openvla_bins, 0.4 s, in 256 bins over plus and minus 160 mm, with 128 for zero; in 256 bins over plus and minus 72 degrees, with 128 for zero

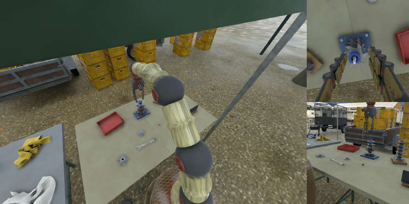R -119 -32 885, -1 70 71, -91 29 -30, 48. Base. Camera 856, 0 -70 -71

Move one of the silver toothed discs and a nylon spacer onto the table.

127 138 168 128 128 128 93 128 128 128
